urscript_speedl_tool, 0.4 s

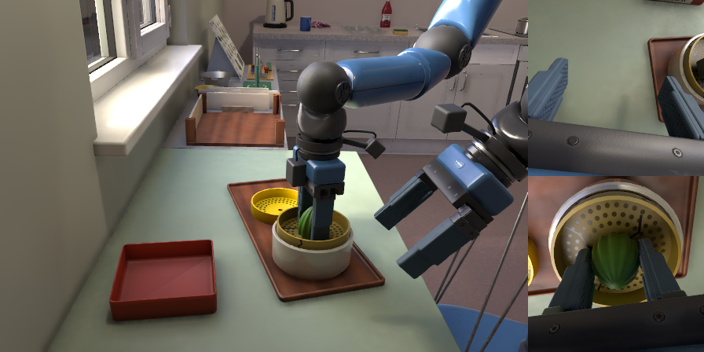R 88 374 646, 0 100 0, 29 0 -96, 47. L 168 288 469, -67 74 -1, -2 0 100, 94. Camera 1150, 1 41 91, 100 -2 0

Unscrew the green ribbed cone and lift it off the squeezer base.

speedl(in_tool([0.000, 0.000, -0.001, 0.00, 0.00, -1.99]), a=5) # right
rq_move(155) # right
speedl(in_tool([0.000, 0.000, 0.000, 0.00, 0.00, 0.00]), a=5) # left
rq_move(0) # left
